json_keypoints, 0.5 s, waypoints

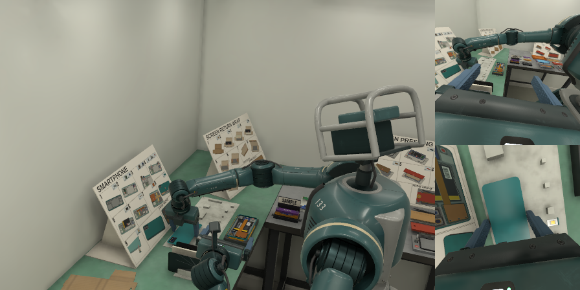R 601 -214 24, -1 -34 -94, -100 0 1, 79. L 346 109 255, 5 -99 -10, -99 -4 -10, 110. Base. Camera 67 1150 936, 28 -89 -36, -94 -32 6
{"right": {"points": [601.6, -172.9, 136.4, 650.4, -213.9, 23.3, 551.5, -214.0, 23.9]}, "left": {"points": [339.4, 227.9, 266.8, 281.2, 105.8, 248.6, 410.4, 111.5, 261.2]}, "base": [0.0, 0.0, 0.000]}

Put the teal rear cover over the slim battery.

{"right": {"points": [600.3, -173.7, 147.3, 645.7, -214.7, 34.3, 553.7, -214.8, 34.8]}, "base": [0.1, 0.1, 0.000]}
